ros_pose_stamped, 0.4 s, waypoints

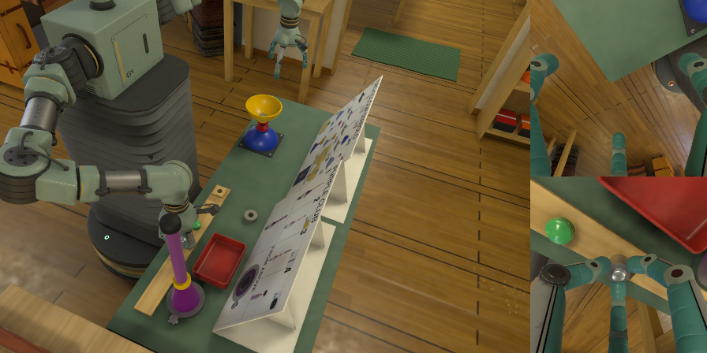R 449 -360 48, 0 0 -100, 7 -100 0, 20, tips 0 -18 146, 16 9 146, -15 8 147. L 453 357 190, 0 0 -100, 0 -100 0, 133, tips 0 75 147, 64 -37 147, -65 -37 146. Base. Camera 810 -808 915, -21 64 -74, 92 38 7
right_pose: {position: {x: 0.4490, y: -0.3599, z: 0.0478}, orientation: {x: 0.999, y: 0.033, z: 0.001, w: 0.001}}
right_gripper: {position: 0.0199}
right_thumb: {thumb_x: 0.0000, thumb_y: -0.0181, thumb_z: 0.1462}
right_index: {index_x: 0.0158, index_y: 0.0090, index_z: 0.1464}
right_middle: {middle_x: -0.0153, middle_y: 0.0085, middle_z: 0.1466}
left_pose: {position: {x: 0.4535, y: 0.3571, z: 0.1904}, orientation: {x: 1.000, y: 0.001, z: 0.000, w: 0.000}}
left_gripper: {position: 0.1334}
left_thumb: {thumb_x: 0.0000, thumb_y: 0.0749, thumb_z: 0.1470}
left_index: {index_x: 0.0644, index_y: -0.0375, index_z: 0.1466}
left_middle: {middle_x: -0.0648, middle_y: -0.0371, middle_z: 0.1462}
base: {forward: 0.0000, left: 0.0000, turn_left: 0.000}

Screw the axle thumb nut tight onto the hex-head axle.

right_pose: {position: {x: 0.4545, y: -0.2052, z: 0.1029}, orientation: {x: 0.961, y: 0.275, z: 0.000, w: 0.002}}
right_gripper: {position: 0.0051}
right_thumb: {thumb_x: 0.0000, thumb_y: -0.0101, thumb_z: 0.1429}
right_index: {index_x: 0.0044, index_y: 0.0023, index_z: 0.1407}
right_middle: {middle_x: -0.0042, middle_y: 0.0022, middle_z: 0.1409}
left_pose: {position: {x: 0.4537, y: 0.3576, z: 0.1901}, orientation: {x: 1.000, y: 0.001, z: 0.000, w: 0.001}}
left_thumb: {thumb_x: 0.0000, thumb_y: 0.0748, thumb_z: 0.1470}
left_index: {index_x: 0.0645, index_y: -0.0376, index_z: 0.1465}
left_middle: {middle_x: -0.0647, middle_y: -0.0367, middle_z: 0.1470}
base: {forward: 0.0000, left: -0.0001, turn_left: 0.000}
